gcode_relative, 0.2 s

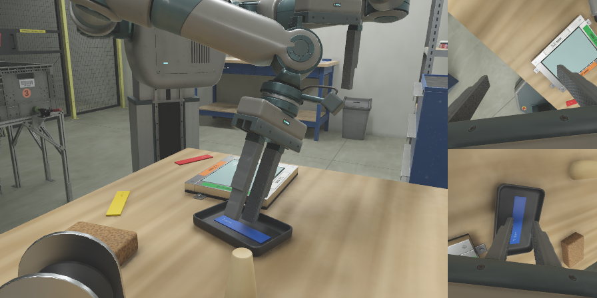R 738 -140 32, 14 -41 -90, 29 -85 44, 34. L 591 121 201, 0 0 -100, 0 -100 0, 128. Camera 1187 -394 287, -86 42 -28, 44 90 1

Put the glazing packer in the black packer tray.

T1 G91 G1 X-0.5 Y1.8 Z16.0
